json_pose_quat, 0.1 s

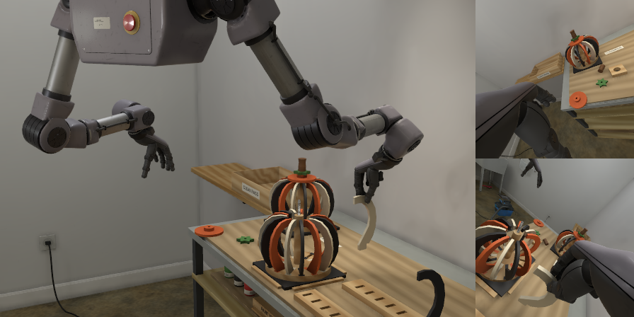R 529 -309 236, 1 6 -100, 39 92 6, 2, tips 15 39 124, 21 55 126, 5 55 125, -12 43 56, -28 40 51. L 372 324 259, 0 0 -100, -100 0 0, 96, tips 15 12 123, 26 -105 124, 5 -106 125, -16 -106 122, -40 -102 103. Base. Camera -971 -943 697, 80 57 -21, 58 -82 0
{"right": {"position": [0.529, -0.309, 0.236], "rotation": [0.000, -0.200, -0.979, -0.030], "gripper": 0.002, "thumb": [0.015, 0.039, 0.124], "index": [0.021, 0.055, 0.126], "middle": [0.005, 0.055, 0.125], "ring": [-0.012, 0.043, 0.056], "little": [-0.028, 0.040, 0.051]}, "left": {"position": [0.372, 0.324, 0.259], "rotation": [0.001, -0.707, 0.707, 0.001], "gripper": 0.096, "thumb": [0.015, 0.012, 0.123], "index": [0.026, -0.105, 0.124], "middle": [0.005, -0.106, 0.125], "ring": [-0.016, -0.106, 0.122], "little": [-0.040, -0.102, 0.103]}, "base": [0.000, 0.000, 0.000]}

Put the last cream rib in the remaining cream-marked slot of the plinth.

{"right": {"position": [0.552, -0.258, 0.229], "rotation": [-0.002, -0.192, -0.981, -0.034], "gripper": 0.000, "thumb": [0.020, 0.073, 0.107], "index": [0.019, 0.035, 0.116], "middle": [0.005, 0.040, 0.116], "little": [-0.027, 0.040, 0.051]}, "left": {"rotation": [0.000, -0.707, 0.707, 0.000]}}
